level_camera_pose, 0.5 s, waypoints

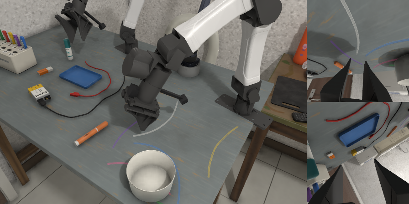R -310 452 964, -20 58 -79, 81 -36 -47, 75. L -27 525 538, -47 87 -13, 23 -2 -97, 32. Camera 576, 1 63 77, 100 -1 0
R423613491480558421581464453075 L493631384453587487523498403032

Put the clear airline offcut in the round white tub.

L491641384453587487524499403032
